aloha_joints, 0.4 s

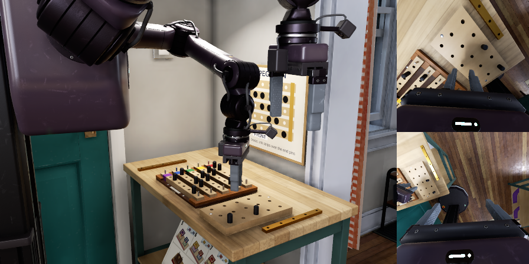R joints -41 134 58 123 -77 30 161, 400 -194 1131, 0 0 -100, 0 -100 0, 110. L joints 87 29 -108 104 -72 -7 -51, 418 94 894, 0 1 -100, -57 -82 -1, 29. Torso joints 789. Base. Camera 69 -727 1252, 28 93 -24, 96 -29 -1
[1.523, 0.506, -1.887, 1.818, -1.255, -0.130, -0.882, 0.26, -0.718, 2.341, 1.019, 2.147, -1.350, 0.524, 2.814, 1.00, 0.789, 0.000, 0.000, 0.000]

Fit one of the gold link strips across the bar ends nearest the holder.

[1.521, 0.204, -1.883, 1.397, -1.244, 0.000, -0.415, 0.26, -0.722, 2.338, 1.016, 2.152, -1.346, 0.517, 2.816, 1.00, 0.792, 0.000, 0.000, 0.000]
